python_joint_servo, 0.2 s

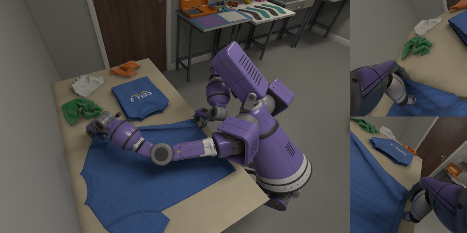R joints 151 -10 -95 125 -96 108 -28, 342 86 831, 8 -3 -100, 93 -34 9, 34, tips 15 22 124, 21 71 125, 3 72 125, -12 72 122. L joints 112 53 -43 51 60 -70 0, 682 515 844, 3 1 -100, -98 -20 -3, 39, tips 15 -22 124, 22 -75 125, 4 -76 125, -12 -73 122. Torso joints 225. Base. Camera -39 762 1697, 44 -53 -73, -76 -65 2
right.servo_j([2.629, -0.171, -1.655, 2.181, -1.670, 1.886, -0.490])
right.gripper.move(0.034)
right.move_thumb(0.015, 0.022, 0.124)
right.move_index(0.021, 0.071, 0.125)
right.move_middle(0.003, 0.072, 0.125)
right.move_ring(-0.012, 0.072, 0.122)
left.servo_j([1.958, 0.927, -0.752, 0.896, 1.039, -1.226, 0.007])
left.gripper.move(0.039)
left.move_thumb(0.015, -0.022, 0.124)
left.move_index(0.022, -0.075, 0.125)
left.move_middle(0.004, -0.076, 0.125)
left.move_ring(-0.012, -0.073, 0.122)
torso.move(0.225)
base.move(0.000, 0.000, 0.000)

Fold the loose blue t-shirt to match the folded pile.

right.servo_j([2.653, -0.156, -1.612, 2.168, -1.639, 1.903, -0.522])
right.gripper.move(0.040)
right.move_thumb(0.015, 0.019, 0.124)
right.move_index(0.021, 0.075, 0.125)
right.move_middle(0.004, 0.075, 0.125)
right.move_ring(-0.012, 0.075, 0.122)
left.servo_j([1.986, 0.945, -0.746, 0.953, 1.032, -1.286, 0.038])
left.gripper.move(0.047)
left.move_thumb(0.015, -0.018, 0.124)
left.move_index(0.020, -0.080, 0.125)
left.move_middle(0.004, -0.080, 0.125)
left.move_ring(-0.012, -0.076, 0.122)
